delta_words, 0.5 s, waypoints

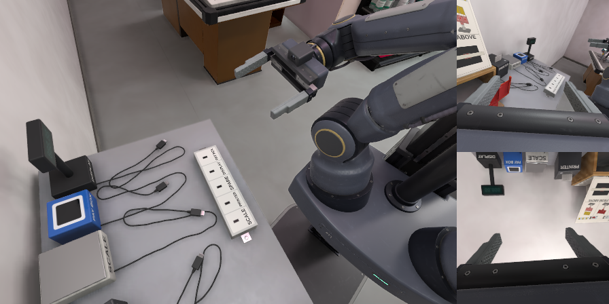R 73 311 361, -83 22 -51, 54 6 -84, 110. L 230 367 -131, -78 16 60, 58 -17 80, 110. Base. Camera 649, 4 82 57, 100 -5 0

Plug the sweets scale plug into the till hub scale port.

R right 0 tipaway 0 L right 1 tipaway 0 B549492500
